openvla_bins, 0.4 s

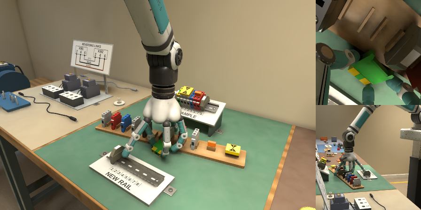R 10 116 596, -2 94 35, 73 25 -64, 49, tips 0 -32 146, 102 -33 138, 20 28 147, -18 25 146, -102 -33 138. Camera 1220, -1 -91 -41

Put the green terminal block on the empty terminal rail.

128 119 124 128 128 128 55 128 128 128 128 128 128 128 128 128 128 128 128 128 128 128
